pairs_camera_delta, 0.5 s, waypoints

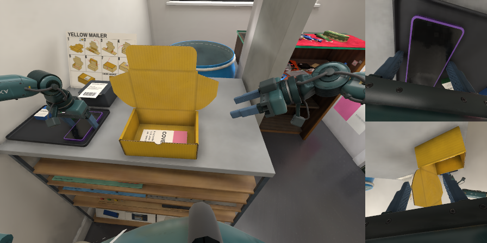R 162 -44 479, -76 22 61, -36 63 -69, 64. L -382 13 622, 2 58 81, -99 -8 8, 87. Base. Head 6 43. Camera 1300, 0 -73 -68

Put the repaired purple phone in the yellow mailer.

L: position x=+0 y=-10 z=-9 grip=-23 | base forward=+0 left=+0 turn_left=+0.0 | head pan=+0.1 tilt=+0.0
